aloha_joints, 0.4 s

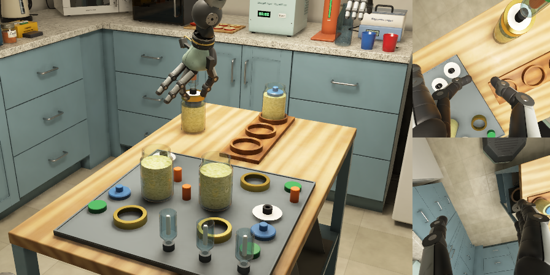R joints -36 135 38 111 -69 29 55, 491 -322 333, 0 0 -100, 0 100 0, 126, tips 0 -75 145, 23 74 147, 0 74 147, -23 74 147. L joints 104 42 -125 69 -55 16 -169, 688 371 177, 22 -9 -97, -36 -93 0, 34, tips 0 27 145, 23 -103 129, 0 -25 146, -23 -102 129. Torso joints 839. Base. Camera -106 1401 615, 54 -74 -40, -80 -60 1
[1.809, 0.728, -2.180, 1.209, -0.954, 0.285, -2.943, 0.27, 0.000, 0.027, 0.145, 0.023, -0.103, 0.129, 0.000, -0.025, 0.146, -0.023, -0.102, 0.129, -0.632, 2.349, 0.662, 1.945, -1.204, 0.507, 0.955, 1.00, 0.000, -0.075, 0.145, 0.023, 0.074, 0.147, 0.000, 0.074, 0.147, -0.023, 0.074, 0.147, 0.839, 0.000, 0.000, 0.000]

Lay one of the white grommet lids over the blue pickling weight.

[1.695, 0.690, -2.299, 0.917, -0.808, 0.446, -3.030, 0.28, 0.000, 0.027, 0.145, 0.023, -0.103, 0.129, 0.000, -0.025, 0.146, -0.023, -0.102, 0.130, -0.631, 2.350, 0.662, 1.944, -1.204, 0.508, 0.955, 1.00, 0.000, -0.075, 0.145, 0.023, 0.074, 0.147, 0.000, 0.074, 0.147, -0.023, 0.074, 0.147, 0.839, 0.000, 0.000, 0.000]
